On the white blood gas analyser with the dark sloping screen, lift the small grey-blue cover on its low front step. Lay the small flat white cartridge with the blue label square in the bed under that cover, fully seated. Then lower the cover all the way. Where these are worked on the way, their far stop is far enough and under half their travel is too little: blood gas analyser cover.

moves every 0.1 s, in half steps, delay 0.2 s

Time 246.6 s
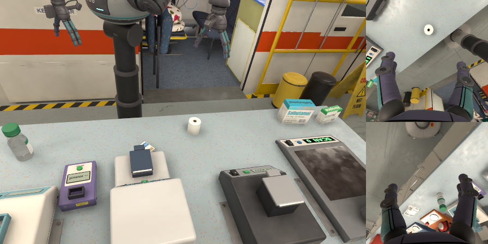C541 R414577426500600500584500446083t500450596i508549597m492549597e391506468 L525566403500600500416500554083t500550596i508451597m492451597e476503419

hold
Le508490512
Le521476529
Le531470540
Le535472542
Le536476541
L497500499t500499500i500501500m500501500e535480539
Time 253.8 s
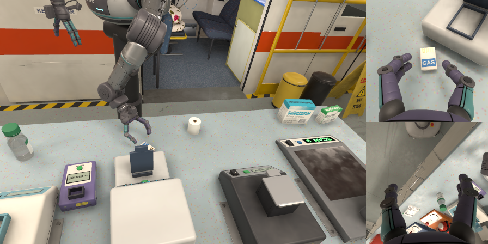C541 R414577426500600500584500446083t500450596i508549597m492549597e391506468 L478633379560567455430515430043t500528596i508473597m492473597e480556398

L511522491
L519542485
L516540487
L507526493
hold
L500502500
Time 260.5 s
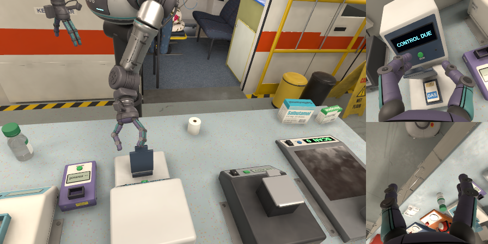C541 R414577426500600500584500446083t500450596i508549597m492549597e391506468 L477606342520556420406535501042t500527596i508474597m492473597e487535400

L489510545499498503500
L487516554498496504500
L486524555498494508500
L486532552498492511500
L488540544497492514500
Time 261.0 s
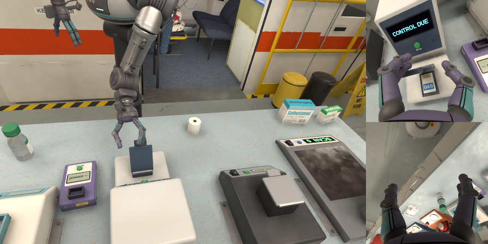C541 R414577426500600500584500446083t500450596i508549597m492549597e391506468 L475610350520556419406534500043t500527596i508474597m492473597e487536400

L491546537497492514500
L494552530497490514500
L494554523497490514500
L497542514497492509500
L499526506499496506500
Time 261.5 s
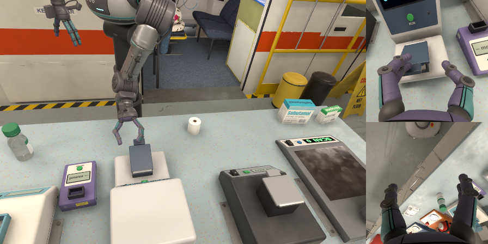C541 R414577426500600500584500446083t500450596i508549597m492549597e391506468 L472621361520556420403523492043t500527596i508474597m492473597e485545398

L499512503
hold
hold
hold
L498484511t500504500i500496500m500498500
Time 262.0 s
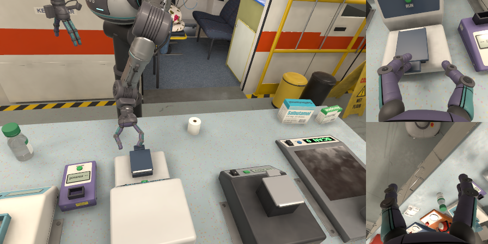C541 R414577426500600500584500446083t500450596i508549597m492549597e391506468 L472627363520556419402518488043t500527596i508474597m492472597e484551398

L495464525t500507500i500493500m500493500
L490448540498500501500t500510500i500490500m500490500
L486438555t500511500i500489500m500490500
L484434566
L485438565t500504500
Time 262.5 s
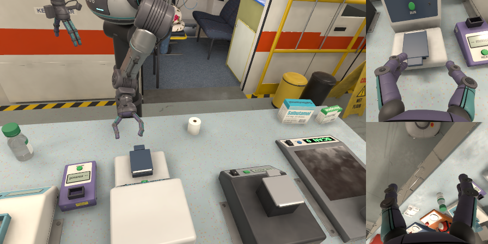C541 R414577426500600500584500446083t500450596i508549597m492549597e391506468 L470619369520556419402517488059t500535596i508466597m492465597e485546398

L490460540
L495486515
hold
L500500500
hold
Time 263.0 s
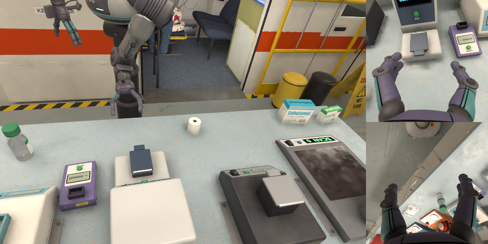C541 R414577426500600500584500446083t500450596i508549597m492549597e391506468 L468609380520556419402517488069t500541596i508460597m492460597e486538399

hold
hold
hold
hold
hold
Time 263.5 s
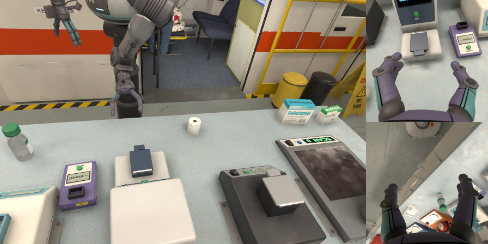C541 R414577426500600500584500446083t500450596i508549597m492549597e391506468 L468609380520556419402517488070t500541596i508460597m492460597e486538399

hold
hold
hold
hold
hold
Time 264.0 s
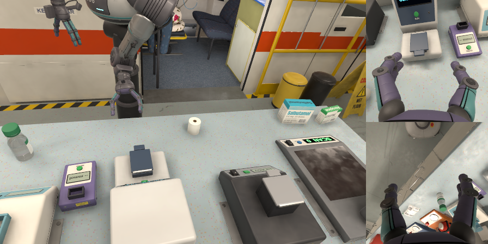C541 R414577426500600500584500446083t500450596i508549597m492549597e391506468 L468609380520556419402517488070t500541596i508460597m492460597e486538399

done
